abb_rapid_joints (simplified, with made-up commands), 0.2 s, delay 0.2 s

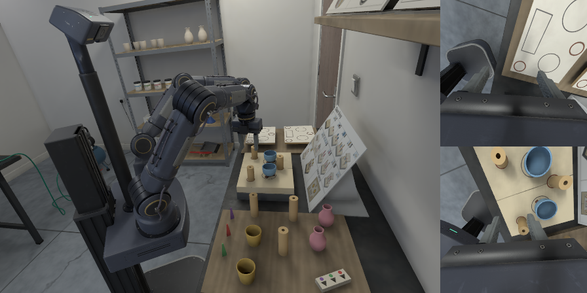R joints -11 33 24 84 -30 76 -4, 476 -54 184, 2 2 -100, 72 -70 0, 50. L joints 0 45 -8 54 -9 82 -113, 600 279 132, -4 -10 -99, 95 -32 -1, 90. Torso joints 512. Base. Camera 130 -880 644, 23 86 -45, 94 -32 -12
T_ROB_R: MoveAbsJ [-11.1,33.0,23.7,84.4,-30.2,76.3,-3.6], v10, fine, tool0;
T_ROB_R: g_MoveTo 50.0;
T_ROB_L: MoveAbsJ [0.3,45.4,-7.8,54.1,-9.1,81.8,-112.6], v10, fine, tool0;
T_ROB_L: g_MoveTo 90.0;
Set_torso [511.9];
Set_base [0.0,0.0,0.0];

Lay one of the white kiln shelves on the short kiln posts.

T_ROB_R: MoveAbsJ [-17.2,46.1,26.4,70.5,-33.4,77.1,-15.3], v300, fine, tool0;
T_ROB_R: g_MoveTo 90.0;
T_ROB_L: MoveAbsJ [3.1,53.7,-6.3,45.8,-10.0,81.6,-119.7], v200, fine, tool0;
Set_base [0.0,0.1,0.0];
